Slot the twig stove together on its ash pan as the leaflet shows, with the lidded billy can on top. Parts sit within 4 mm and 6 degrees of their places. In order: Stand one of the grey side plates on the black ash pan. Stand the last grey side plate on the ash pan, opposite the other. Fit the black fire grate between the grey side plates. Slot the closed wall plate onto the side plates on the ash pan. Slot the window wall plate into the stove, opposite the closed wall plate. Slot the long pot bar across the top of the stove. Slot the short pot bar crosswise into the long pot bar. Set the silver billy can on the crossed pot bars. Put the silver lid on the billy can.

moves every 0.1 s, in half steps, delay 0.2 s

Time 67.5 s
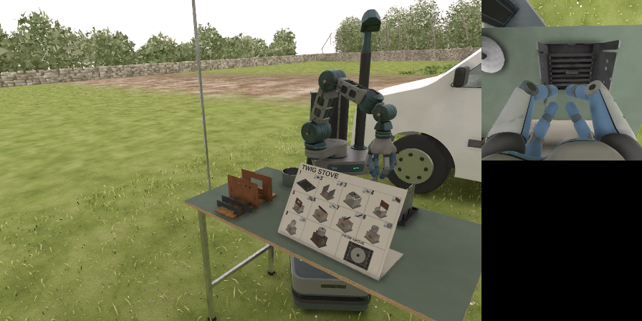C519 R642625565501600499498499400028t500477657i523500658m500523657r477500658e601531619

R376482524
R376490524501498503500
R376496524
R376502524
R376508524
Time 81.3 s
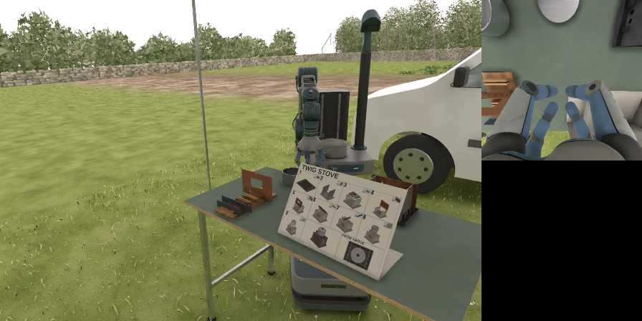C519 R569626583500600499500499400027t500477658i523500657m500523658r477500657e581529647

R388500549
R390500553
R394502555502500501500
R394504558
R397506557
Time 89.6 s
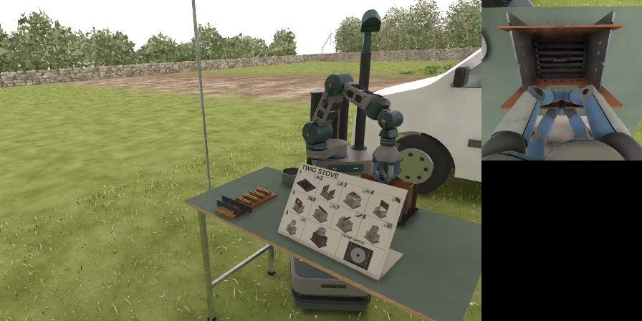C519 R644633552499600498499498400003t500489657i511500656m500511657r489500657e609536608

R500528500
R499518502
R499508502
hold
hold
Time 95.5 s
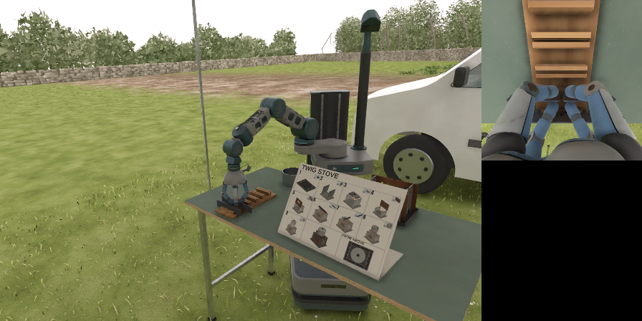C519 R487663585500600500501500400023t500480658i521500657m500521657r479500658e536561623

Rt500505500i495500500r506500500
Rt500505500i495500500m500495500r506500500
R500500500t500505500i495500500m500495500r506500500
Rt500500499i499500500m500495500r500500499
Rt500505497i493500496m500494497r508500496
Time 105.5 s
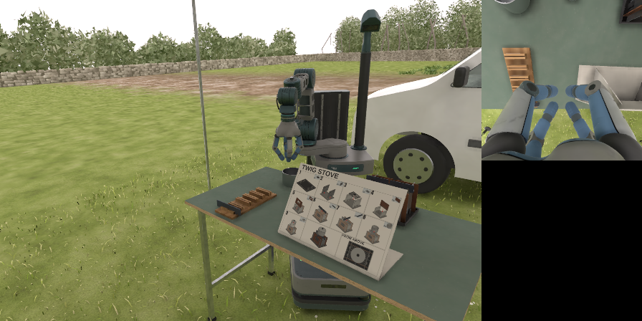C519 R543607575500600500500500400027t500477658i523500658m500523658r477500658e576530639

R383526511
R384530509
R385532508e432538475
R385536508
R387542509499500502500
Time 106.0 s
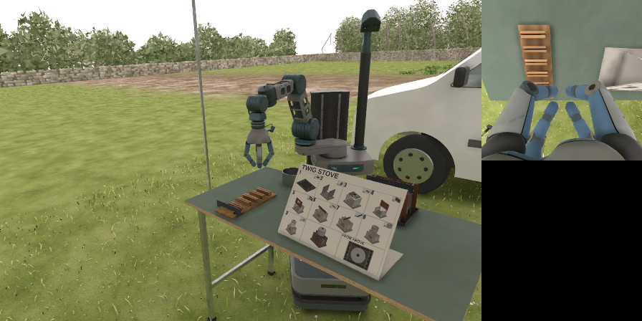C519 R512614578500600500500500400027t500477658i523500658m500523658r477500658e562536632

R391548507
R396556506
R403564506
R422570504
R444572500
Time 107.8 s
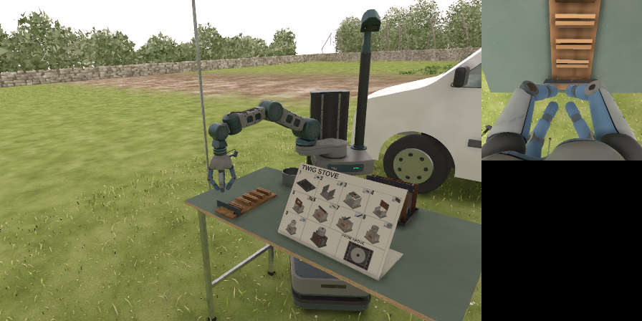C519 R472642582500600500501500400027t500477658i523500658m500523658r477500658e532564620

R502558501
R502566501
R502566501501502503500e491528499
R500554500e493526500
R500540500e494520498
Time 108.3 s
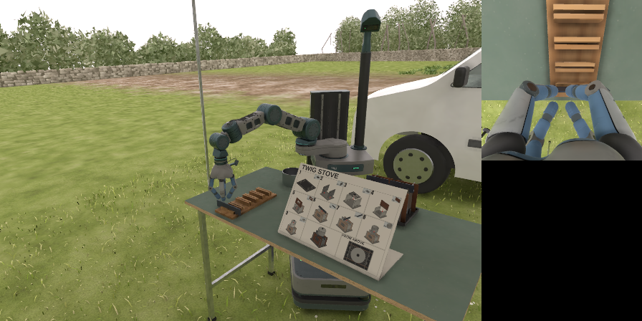C519 R473655582500600500501500400027t500477658i523500658m500523658r477500658e530568619

R500528500t500506500i495500500m500495500r506500500e495512497
R501516498
R500506500t500506500i495500500m500495500r506500500
Rt500506500i495500500m500495500r506500500
R500500500t500506500i495500500m500495500r506500500
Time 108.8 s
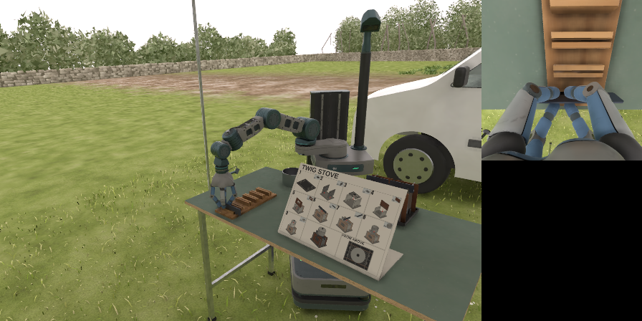C519 R473664582499600500500500400018t500482658i519500658m500519658r482500658e529572619

Rt500506500i495500500m500494500r506500500
Rt500501500i495500500m500494500r501500500
Rt500500499i497500500m500499500r500500499
Rt500511494i486500492m500486492r516500491
Rt500521488i474500482m500474482r530500481
Rt500526483i466500473m500466473r537500472
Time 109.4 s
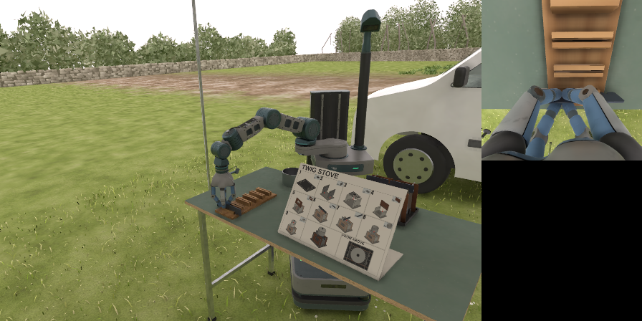C519 R473663582499600500500500400008t500487659i513500658m500513659r486500659e529572619

R500496500i467500475m500467475r536500474
R500482500r535500474
R500464500t500524485i468500476
R500448500500502500500
R503434499501506498500
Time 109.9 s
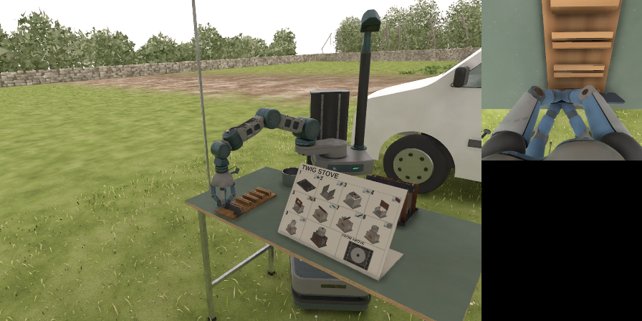C519 R473662582499600500500500400003t500490657i511500657m500511657r489500657e529572619

R508416498499510497500
R516400499498514499500
R527390499500516500500
R538386497500518500500
R552390495501520498500
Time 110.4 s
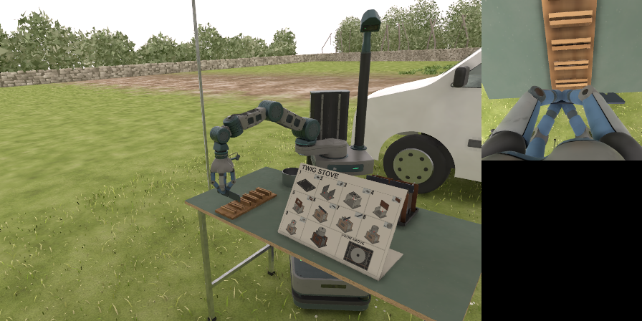C519 R474643582500600500493500400003t500490657i511500657m500511657r489500657e533562621

R564396496501522498500
R577406495501522498500e554444523
R587416494501522498500
R596426496501524498500
R605436493499524497500
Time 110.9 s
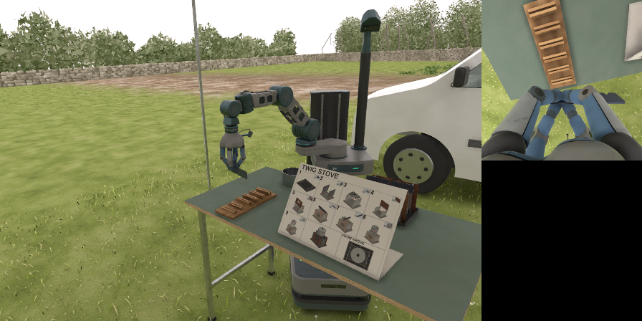C519 R488615580499600500475500403003t500490657i511500657m500511657r489500657e546546625

R612446490499526497500
R613454491501526498500
R616464491501526498500
R621470491501526498500
R619476493499526497500
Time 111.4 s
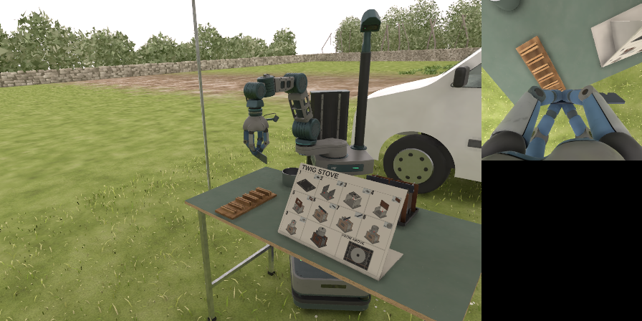C519 R516599579499600500454500411003t500490657i511500657m500511657r489500657e565533632

R621482491499528497500
R623486491501528498500e544492531
R623490491501528498500
R623494491501526498500
R622498490499526497500i468499475m499468475r535499474
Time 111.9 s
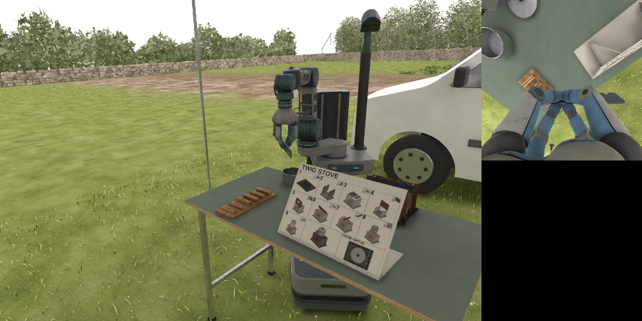C519 R547593577500600500434500425003t500490657i511500657m500511657r489500657e580529641

R623500488498528499500i468499475m499468475r535499474
R623502491500528500500i468499475m499468475r535499474
R623504491501526498500i468499475m499468475r535499474
R622506490501526498500i468499475m499468475r535499474
R621508491499526497500i468499475m499468475r535499474e507504486
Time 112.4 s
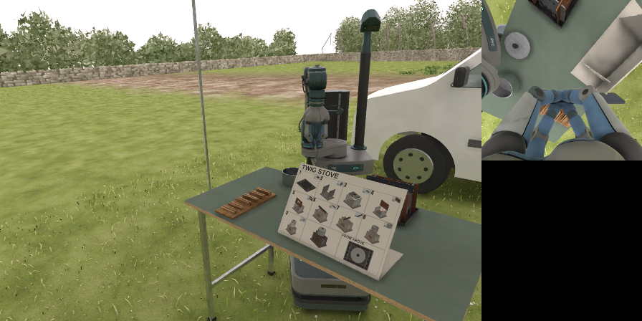C519 R579593574499600500417499444003t500490657i511500657m500511657r489500657e589529646

R622510492499526497500i468499475m499468475r535499474
R621514491499524497500i468499475m499468475r535499474
R622518490500524500500i468499475m499468475r535499474
R621522491500524500500i468498475m498468475r535498474
R618526492499522497500i468498475m498468475r535498474
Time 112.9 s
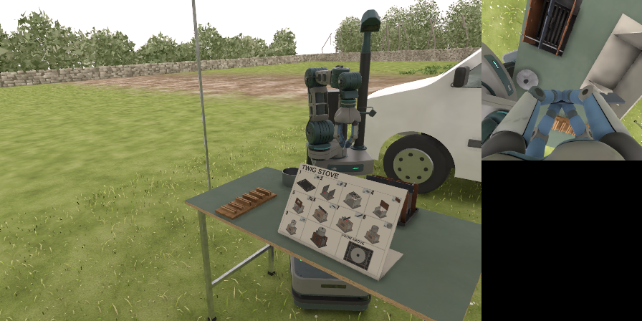C519 R611595572500600500406500465003t500490657i511500657m500511657r489500657e592530641

R615534492499522497500i468498475m498468475r535498474
R613542491501522498500i468498475m498468475r535498474
R606554491498520499500i468498475m498468475r535498474
R595566493498518499500i468498475m498468475r535498474
R571576496499516497500i468498475m498468475r535498474
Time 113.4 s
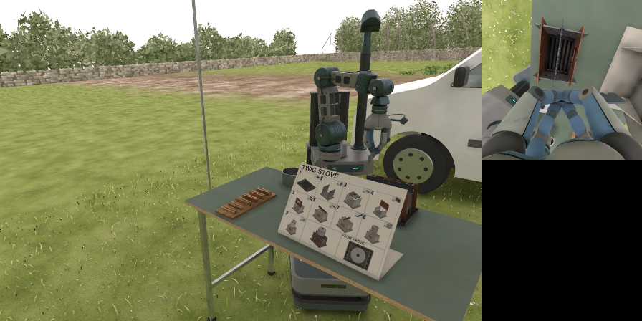C519 R642603570500600501401500485003t500490657i511500657m500511657r489500657e603529628

R549576495499514497500i468498475m498468475r535498474
R524562497498510499500i468498475m498468475r535498474
R508544498498506499500i468498475m498468475r535498474
R501524498i468498475m498468475r535498474
Ri468498475m498468475r535498474
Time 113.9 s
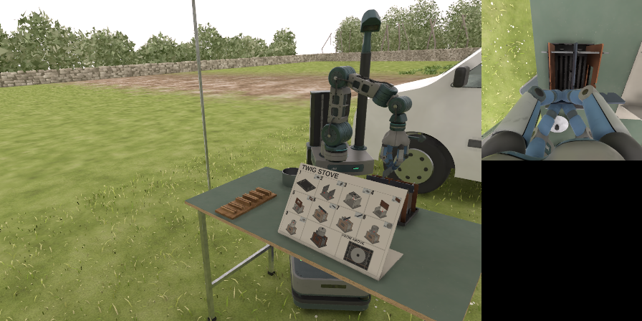C519 R660622568500600501400500499003t500490657i511500657m500511657r489500657e615529618

Ri468498475m498468475r535498474
Ri468498475m498468475r535498474
Ri468498475m498468475r535498474
Ri468498475m498468475r535498474
Ri468498475m498468475r535498474
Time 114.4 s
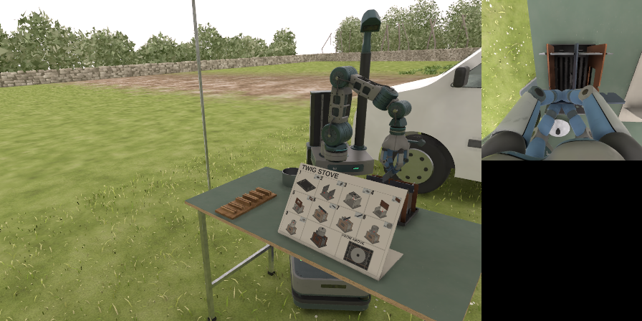C519 R660625568501600500400501500003t500490657i511500657m500511657r489500657e616529617

Ri468498475m498468475r535498474
Ri468498475m498468475r535498474
Ri468498475m498468475r535498474
R499500502i468498475m498468475r535498474
R499508502502502501500i468498475m498468475r535498474
R500518500i468498475m498468475r535498474
R502524501503502499500t499523485i468498475m498468476r535498474
R502524501t499523485i468498475m498468476r535498474
R499522502t499523485i468498475m498468476r535498474
R498522499t499523485i468498475m498468476r535498474
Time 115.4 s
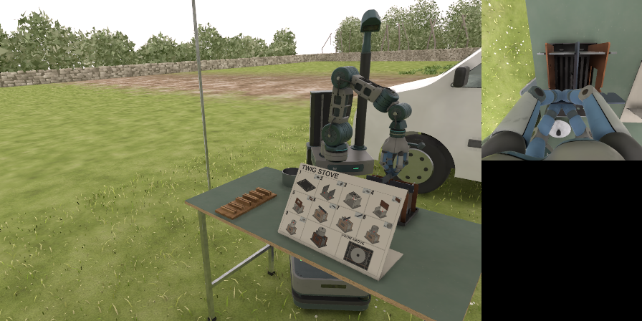C519 R660628568500600502400500501003t500490657i511500657m500511657r489500657e617529615

R498522499t499523485i468498475m498468476r535498474
R500520500t499523485i468498475m498468476r535498474
R500518500t499523485i468498475m498468476r535498474
R500514500t499523485i468498475m498468476r535498474
R500508500t499523485i468498475m498468476r535498474
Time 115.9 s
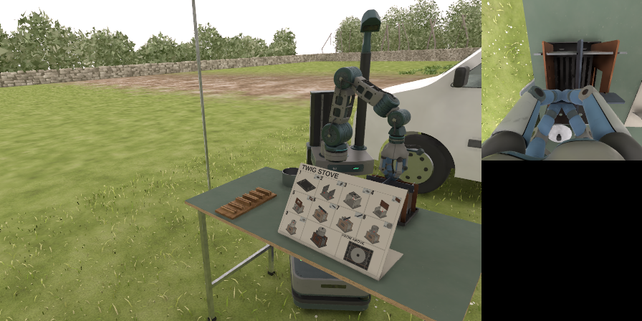C519 R660634568501600502400501501003t500490657i511500657m500511657r489500657e620529613

Rt499523485i468498475m498468476r535498474
Rt499523485i468498475m498468476r535498474
Rt499523485i468497475m498468476r535497474
R500502500t499518489i475498483m498475483r527498482
Rt500506497i491499495m499491495r510499495
R500500500t500499500i501500500m500501500r499500500
Rt500497500i503500500m500503500r497500500
R500498500t500495500i504500500m500504500r495500500
R500484500t500489500i511500500m500511500r489500500
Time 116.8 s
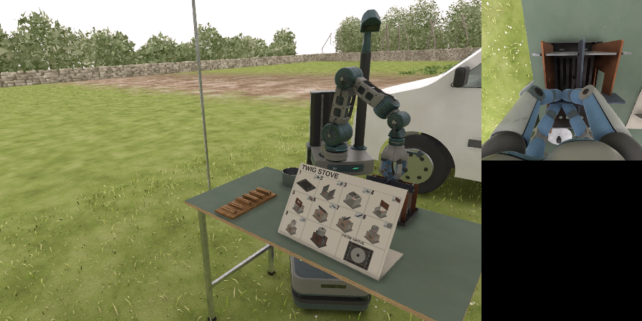C519 R660636568501600502400501501007t500488658i513500657m500513657r487500658e620530612

R500466500t500488499i512500500m500512500r489500499
R500450500t500494500i507500500m500506500r494500500e477496516
R500444500t500499500i501500500m500501500r499500500
R498452499
R500466500t500501500
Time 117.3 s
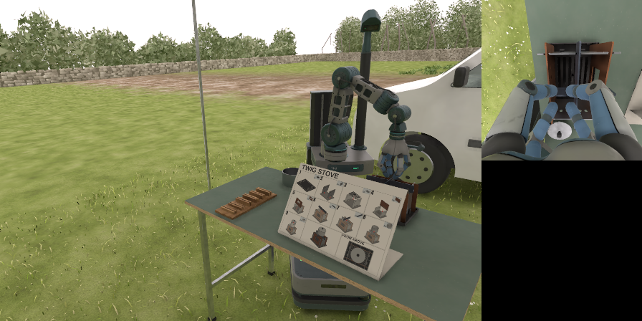C519 R660628568501600501400501501030t500476657i524500657m500524657r476500657e618529614

R500482500
R500494500
hold
hold
hold
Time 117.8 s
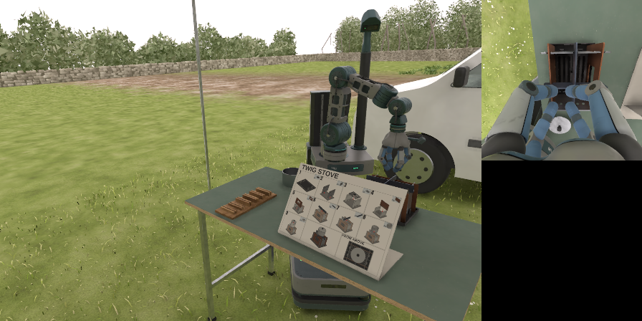C519 R660622568501600502400501501027t500477657i523500657m500523657r477500658e615529617

B499500499
B492500493
B479500482
B464501471
B452501462
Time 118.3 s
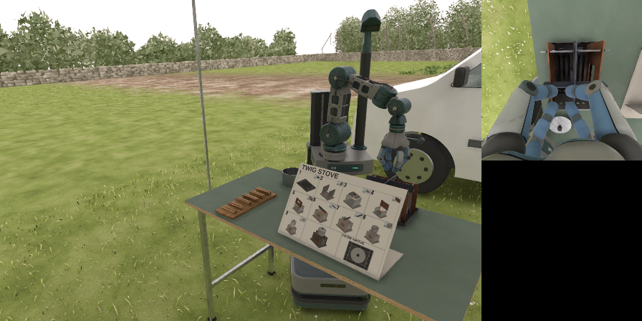C519 R658622570501600502400500503027t500477657i523500657m500523657r477500658e615529618

R498498503 B445502457
R499500502 B442502454
B444502454
B451502460
B461501468
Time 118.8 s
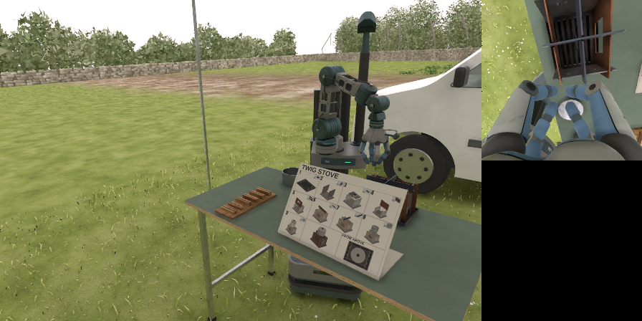C519 R646622593501600502402501519027t500477657i523500657m500523657r477500658e611529645

B474500480
hold
hold
R501502496
hold
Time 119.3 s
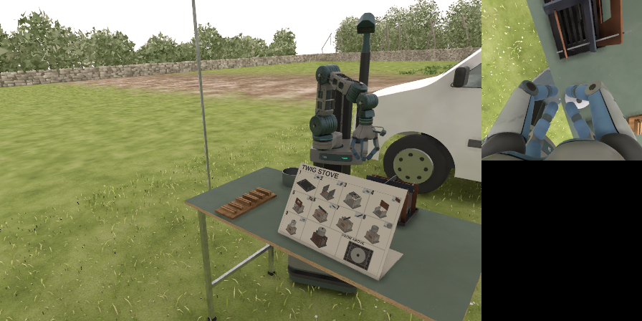C519 R642622607501600501404501527027t500477657i523500657m500523657r477500658e611529665

hold
R498500499
hold
hold
hold
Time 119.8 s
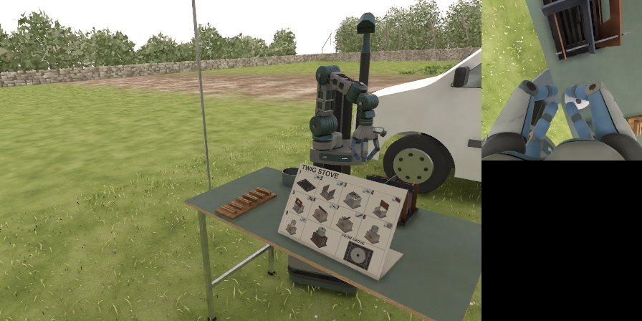C519 R642622606501600502404501527027t500477657i523500657m500523657r477500658e611529664

hold
R479504502t500488500i513500500m500512500r488500500
R455508505500502500500t500476500i525500500m500524500r476500500
R424512508500504500500t500469500i534500500m500534500r466500500
R404514512500504500500t500465500i537500500m500538500r462500500
R388518517500506500500t500465500i536500500m500537500r464500500
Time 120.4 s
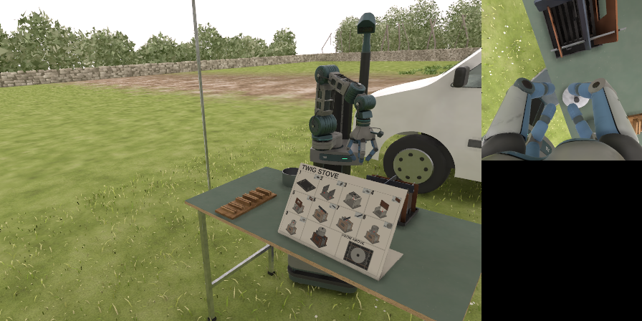C519 R637623606501600502404501527050t500465658i534500657m500534657r466500658e609529666

R381520524499506502500r475500499
R381522534499508502500m500513499
R385522542499508502500r495500499
R392522554499508502500
R397522565499508502500
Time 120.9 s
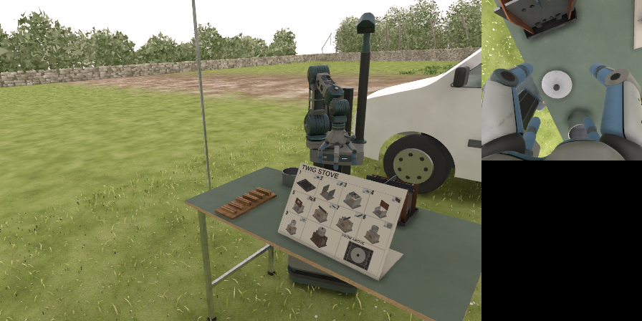C519 R608628612501600501405501533141t500420658i579500658m500579658r421500658e600528675

R405522578499508502500e465500558
R412522585500506500500e457500565
R419522595500506500500e461500570
R428520596499508502500e470500574
R441518593e480500571
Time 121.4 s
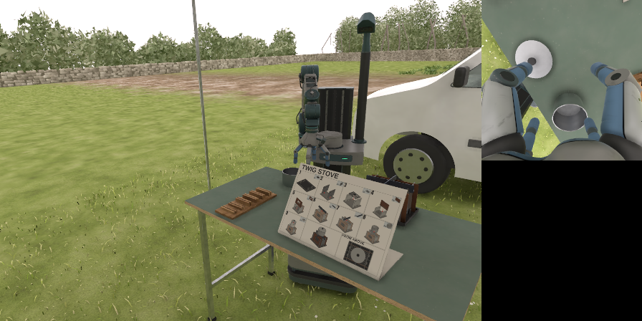C519 R582634630501600500408501539143t500419658i580500658m500581657r419500658e591528689

R448516586502504501500e488502560
R461512563502504501500e494502544
R476508542
R488504521500502500500
hold
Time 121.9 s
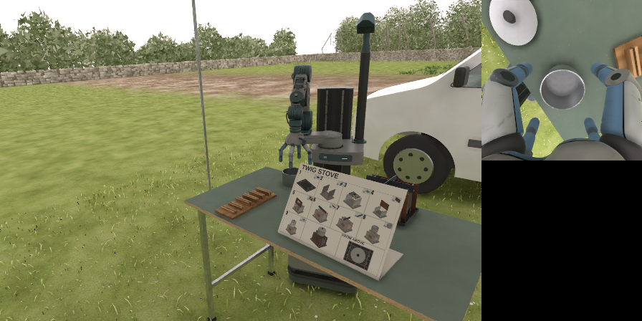C519 R567639653500600500410500543143t500419658i580500658m500581657r419500658e586529706

hold
hold
hold
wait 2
R500518500
R500540500
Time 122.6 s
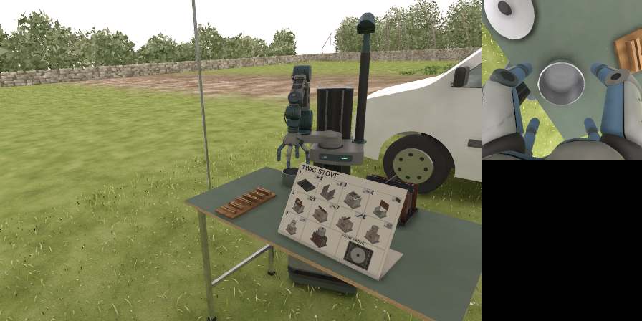C519 R565639655500600500410500544143t500419658i580500658m500581657r419500658e586529708

R501560498e480512459
R501568498e476524454
R502564504e481524457
R502554501t500505500i495500500m500494500r506500500e485522465
R501542498t500511500i489500500m500488500r512500500
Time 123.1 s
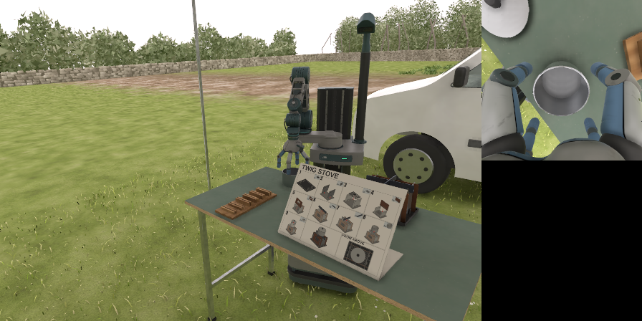C519 R565650655500600500410500544143t500419658i580500658m500581657r419500658e582531700

R500528500t500511500i489500500m500488500r512500500
R500514500t500511500i489500500m500488500r512500500
Rt500511500i489500500m500489500r511500500
Rt500501500i497500500m500497500r503500500
Rt500508500i487500500m500485500r515500500
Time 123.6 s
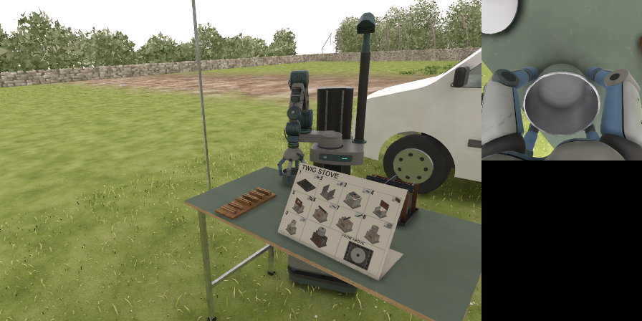C519 R565660655500600500410500544118t500432658i569500658m500568658r432500658e579535693

Rt500517499i474500498m500472498r528500498
Rt500521498i467500496m500466496r534500496
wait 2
R500478500
R502454497
R515430486
